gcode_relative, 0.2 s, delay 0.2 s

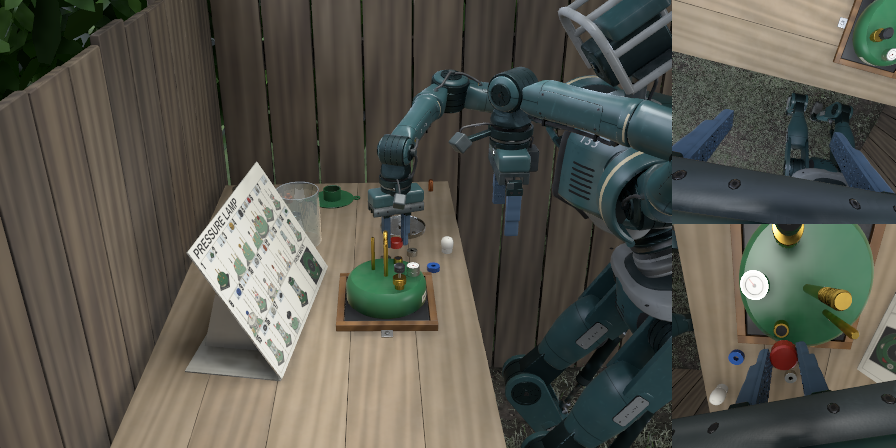R 484 -32 119, 0 0 -100, 96 28 0, 28. L 314 273 332, 0 0 -100, 0 -100 0, 110. Base. Camera 536 1389 881, 5 -89 -45, -100 -3 -4

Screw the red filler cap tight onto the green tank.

T1 G91 G1 X-0.3 Y1.0 Z-1.3 A0.0 B0.0 C0.0 S16.6
